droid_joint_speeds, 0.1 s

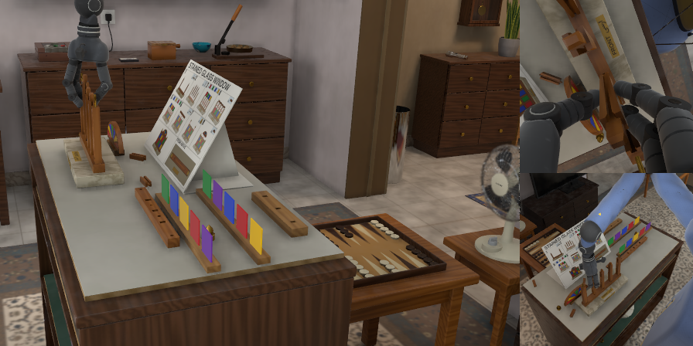R joints 116 16 -111 122 -64 17 44, 565 48 184, -6 1 -100, -87 48 6, 7, tips 0 -16 177, 15 18 178, -15 9 177. Torso joints 686. Base. Camera 349 -1748 610, 36 87 -34, 93 -37 4

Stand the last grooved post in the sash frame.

[-0.05, -0.01, -0.03, -0.01, 0.01, -0.05, -0.01, 1.00, 0.000, 0.000, 0.000, 0.000, 0.000, 0.000, 0.000, 0.000, 0.000, 0.000, 0.000, 0.000, 0.00]
